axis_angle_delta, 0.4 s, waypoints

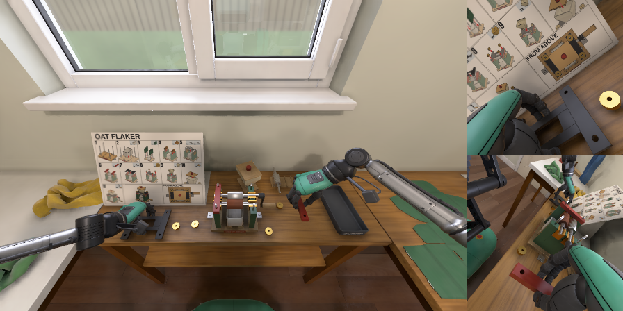R 401 -227 111, 0 0 -100, 0 100 0, 15, tips 16 31 124, 24 61 125, 7 61 126, -10 43 56, -22 42 50. L 378 318 21, 3 -1 -100, -100 0 -3, 48, tips 15 -15 124, 24 -78 125, 6 -79 125, -10 -43 56, -22 -42 51. Head 0 38. Camera 110 0 584, 75 0 -66, 0 -100 0

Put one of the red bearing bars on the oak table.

right position: -0.7 -6.1 -6.5; rotation: -0.95 0.31 0.09 0.3; gripper: 0.0; thumb: 0.2 1.7 -0.6; index: -0.2 -0.9 -0.3; middle: 0.0 -1.0 -0.5; ring: 0.0 -0.1 0.0; little: 0.1 -0.1 0.0
left position: 0.0 0.0 0.0; gripper: 3.4; thumb: 0.1 -2.3 -0.5; index: -0.1 1.2 -0.2; middle: 0.0 1.2 -0.3; ring: 0.0 0.0 0.0; little: 0.0 0.0 0.0
head: -0.1 0.0
